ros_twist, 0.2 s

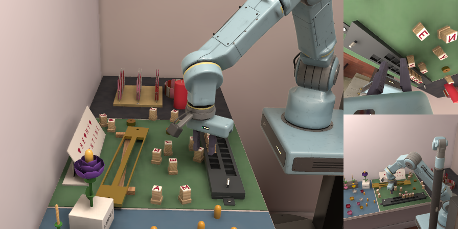R 454 328 78, -4 -7 -100, 86 -51 0, 28. Camera 559 1168 540, -4 -91 -41, -100 2 4

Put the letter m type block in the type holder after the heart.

twist: {linear: {x: 0.084, y: 0.209, z: -0.001}, angular: {x: 0.12, y: -0.09, z: -1.27}}
gripper: {position: 0.028}
